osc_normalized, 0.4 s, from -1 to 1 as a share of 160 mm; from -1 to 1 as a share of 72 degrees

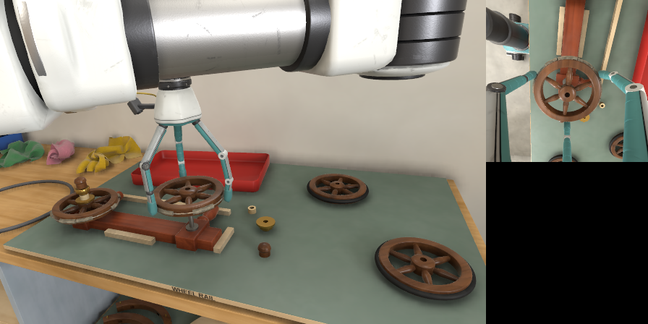R 412 -180 125, 0 1 -100, 92 -40 -1, 143, tips 0 -77 200, 68 39 200, -67 39 200. Base. Camera -73 -492 415, 86 34 -38, 35 -94 -6

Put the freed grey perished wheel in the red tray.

[0.423, 0.065, 0.052, 0.000, 0.000, 0.000, -0.46, 0.000, 0.000, 0.000, 0.000, 0.000, 0.000, 0.000, 0.000, 0.000, 0.000, 0.000, 0.000]
